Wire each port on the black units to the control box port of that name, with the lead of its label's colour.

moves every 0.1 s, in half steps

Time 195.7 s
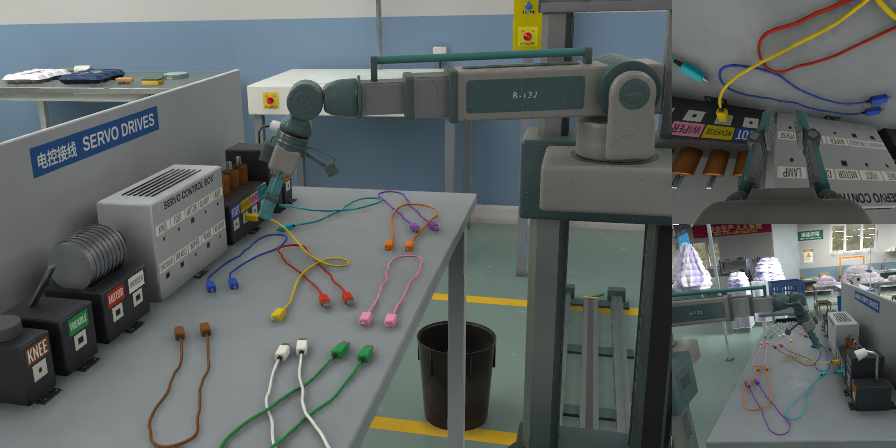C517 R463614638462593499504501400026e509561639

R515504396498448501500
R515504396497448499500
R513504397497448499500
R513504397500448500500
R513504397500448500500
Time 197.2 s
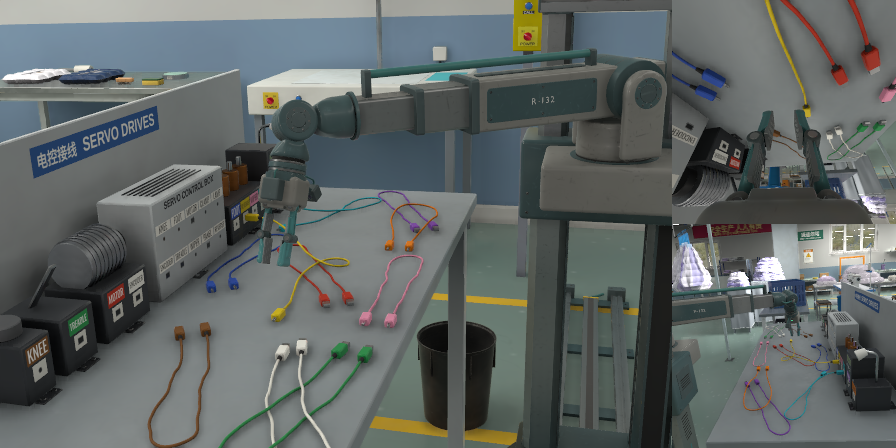C517 R470616575483593467590500456026e504563601

R514520393498470501500
R511532419497480499500
R508540447
R504534473
R501518489500498500500
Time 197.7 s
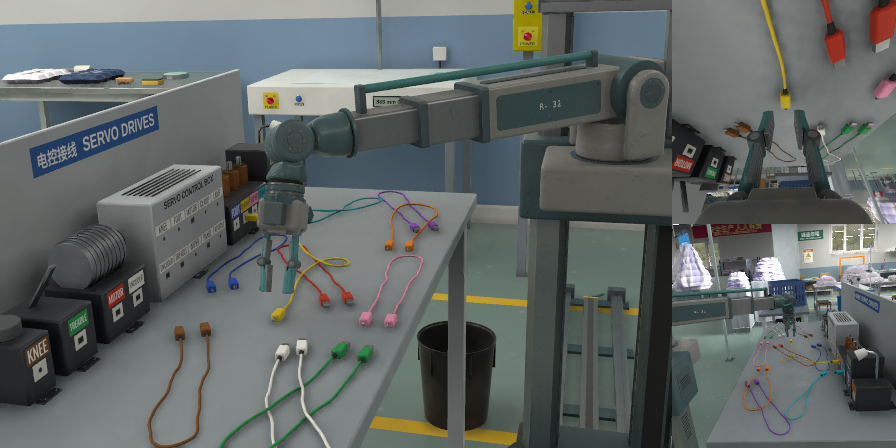C517 R472622559489593464595500469026e502568589

R501506497
R500502500
hold
hold
R502520499
R502538499
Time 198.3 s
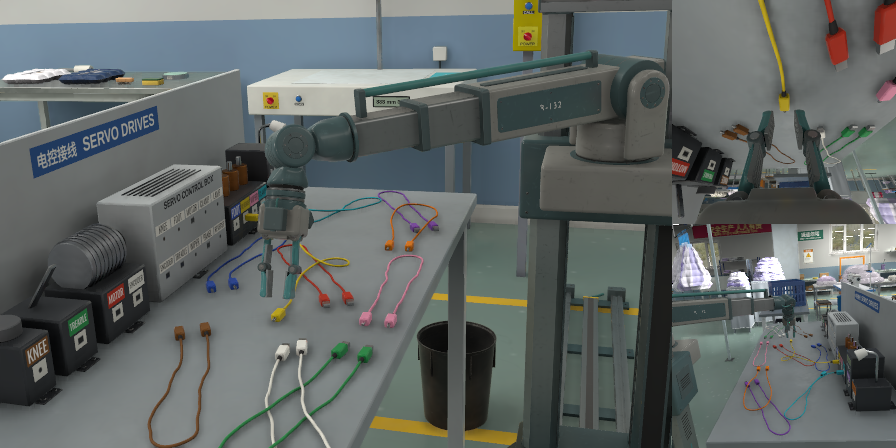C517 R472624559489593465595500469026e502569588

R502548499
R500542500
R500528500
hold
hold
